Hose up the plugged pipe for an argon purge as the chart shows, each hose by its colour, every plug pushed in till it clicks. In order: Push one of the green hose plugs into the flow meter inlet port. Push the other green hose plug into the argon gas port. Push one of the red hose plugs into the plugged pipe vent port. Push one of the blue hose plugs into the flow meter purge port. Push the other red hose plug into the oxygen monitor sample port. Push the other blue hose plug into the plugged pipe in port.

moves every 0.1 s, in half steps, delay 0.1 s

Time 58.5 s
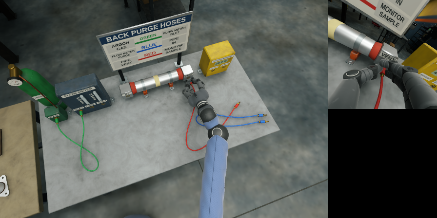C567 R536729382478538590582458538000t500490676i515501674m485516679e539709195

Rt500515493i500494497m500478490
Rt500518491i500492496m500476489
R497496500t500522488i500489494m500472486
R496494502t500524487i500487493m500470485
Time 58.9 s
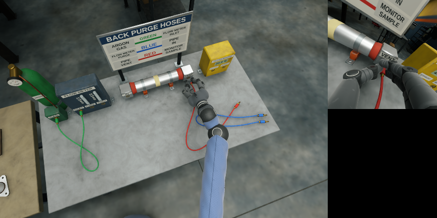C567 R536729382478538590582458538000t500491675i515500674m485516679e539709195

R496494505t500525486i500486492m500469484
R497494507m500468484
R495496509
R493496512
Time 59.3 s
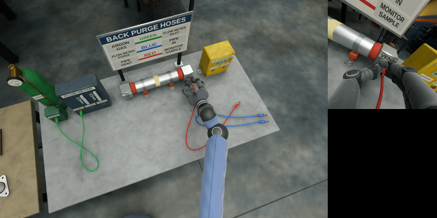C567 R536729383478538590582458538000t500491675i515499674m485516679e538709196

R493496512
R494496511
R494496513
R493496518
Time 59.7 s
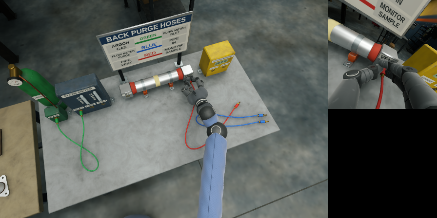C567 R536729384478538590582458538000t500491675i515499674m485516679e538709198

R492496519t500527484i500487493m500471487
R492496519
R492496516
R492496519
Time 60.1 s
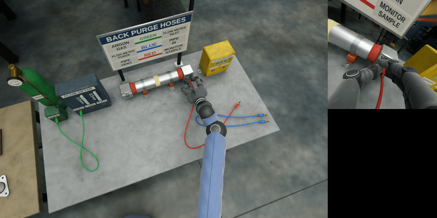C567 R535729386478538590582458538000t500492674i515499674m485516679e538709199

hold
hold
R494496513t500520489i500490495m500478491
R497496507t500507497i500497499m500492498
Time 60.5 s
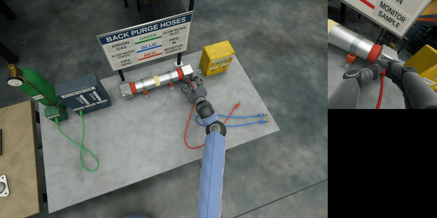C567 R535729386479538590583458538000t500492674i515499674m485516679e537708200

R497496503t500499500i500501500m500501500
R498496499t500498500i500502500m500502500
R501496493t500497500i500503500m500503500
R503494484t500496500i500505501m500503500
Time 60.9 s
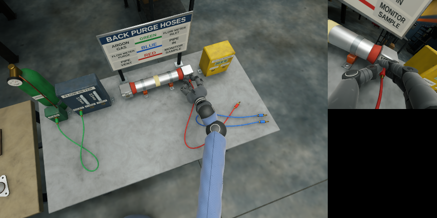C567 R535729386478538590582458538000t500489675i515501674m485519679e538709199

R507486475500502500500t500492501i500515503m500506499
R510478469500506500500t500492501i500516503m500503499
R513470462498512499500t500493501i500513503m500500499e501506467
R518464458497516500500t500496501i500507502m500498500
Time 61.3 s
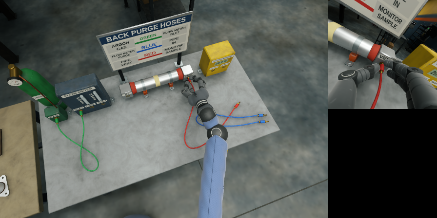C567 R537726381481538590584458535015t500481676i515515676m485523678e538710195

R530472463494522501500i500504501
R540482473492530501500
R546486478490534500500m500499500
R548490482490536500500
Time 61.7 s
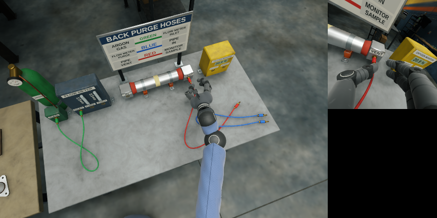C567 R545721373498543590589460521019t500478676i515520678m485521678e535712187

R549490483490536500500
R549490483490536502500
R551490482492538501500e490500515
R552492483493540499500e506496518
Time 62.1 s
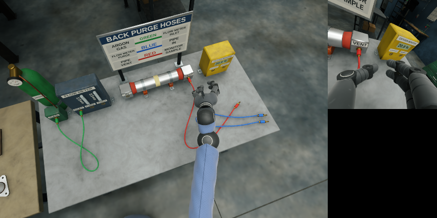C567 R557720370520550584593462500019t500478676i515520678m485521678e529714187

R552496483493540499500e514492524
R552498483494540501500e522488530
R552500483496540499500e532482536
R555500483497540497500e539478544
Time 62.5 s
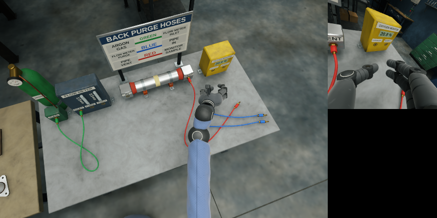C567 R569720366542554573590463476019t500478676i515520678m485521678e531713191

R554500482498540499500e538474551
R552500483498540499500e536470560
R554500484498540499500e530468571
R557500484498540499500e522468577
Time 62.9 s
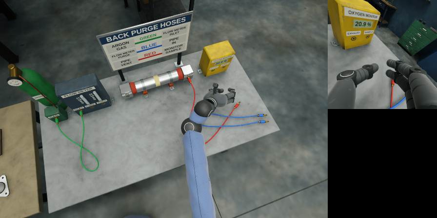C567 R582721362561554558579463452019t500478676i515520678m485521678e538708199

R555502486497540497500e513466583
R555502486498540496500e503466588
R555500486499540494500
R554500484499540494500e461478589
